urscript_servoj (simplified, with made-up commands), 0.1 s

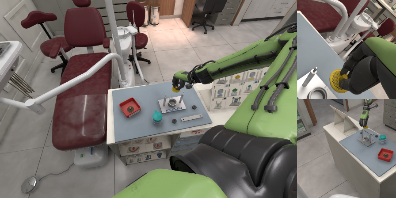R joints -49 106 104 -13 105, 455 -436 205, 7 1 -100, 100 2 7, 5, tips 15 37 124, 21 59 126, 4 57 126, -13 68 121. Torso joints 830. Base. Camera 114 -38 775, 50 -30 -81, -52 -86 0
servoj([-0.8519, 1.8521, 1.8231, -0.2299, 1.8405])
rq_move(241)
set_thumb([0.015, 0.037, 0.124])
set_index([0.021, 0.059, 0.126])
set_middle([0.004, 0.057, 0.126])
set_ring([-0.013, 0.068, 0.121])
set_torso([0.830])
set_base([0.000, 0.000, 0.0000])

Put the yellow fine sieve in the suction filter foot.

servoj([-0.8504, 1.8499, 1.8222, -0.2283, 1.8391])
rq_move(255)
set_thumb([0.017, 0.043, 0.122])
set_index([0.021, 0.054, 0.124])
set_torso([0.824])
set_base([0.000, 0.000, -0.0004])
